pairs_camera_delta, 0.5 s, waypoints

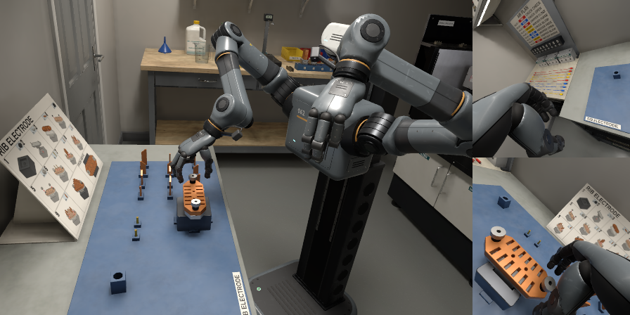R -127 52 1033, -8 89 46, -94 8 -33, 63, tips 17 3 124, 27 83 125, 6 82 125, -13 40 67. L 155 -16 669, -8 89 45, 52 -35 78, 35, tips 17 -21 124, 26 -72 125, 6 -72 124, -13 -40 67. Base. Camera 650, 9 -89 -45

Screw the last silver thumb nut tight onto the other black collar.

R: position x=+0 y=-1 z=+1 rotation rx=+4.2 ry=-46.1 rz=-23.8 grip=-30 thumb thumb_x=+0 thumb_y=+20 thumb_z=+0 index index_x=-1 index_y=-13 index_z=+0 middle middle_x=+0 middle_y=-12 middle_z=+0 ring ring_x=+0 ring_y=+0 ring_z=-1 | L: position x=+0 y=+0 z=+0 grip=+1 thumb thumb_x=+0 thumb_y=+0 thumb_z=+0 index index_x=+0 index_y=+0 index_z=+0 middle middle_x=+0 middle_y=+0 middle_z=+0 ring ring_x=+0 ring_y=+0 ring_z=+0 | base forward=+0 left=+0 turn_left=+0.0
